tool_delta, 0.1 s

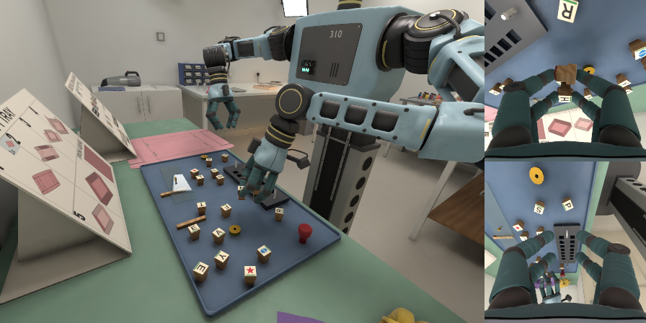R -48 222 731, 18 94 -29, 85 0 52, 30, tips 19 -23 131, 19 23 131, -19 23 131, -19 -23 131. L 35 287 429, -35 94 -1, 2 0 -100, 22, tips 19 19 130, 19 -19 131, -19 -15 129, -19 15 129. Base. Camera 374, 2 44 90, 100 -6 0

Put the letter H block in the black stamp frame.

R500500500500500500501t500500500i500501501m500500500r500500500 L517511527500500500485t500485495i500523490m500519491r500482492 B500500500
